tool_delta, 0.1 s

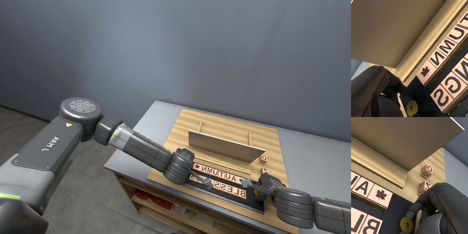R 316 585 210, -1 100 0, 47 0 88, 10, tips 14 30 124, 15 65 125, 7 44 69, -10 40 60, -21 40 55. L 32 584 312, -19 98 10, -47 0 -88, 10, tips 16 -30 124, 15 -65 125, 6 -44 68, -10 -40 61, -21 -40 55. Base. Head 7 42. Camera 1489, 0 67 74, 100 0 0

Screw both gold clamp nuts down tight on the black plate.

R500501501499499558490t503511497i501490497m500500497r500501497l500500498 L500500500512500556490t499495499i500503499m500500497r500499498l500499498 B500500500
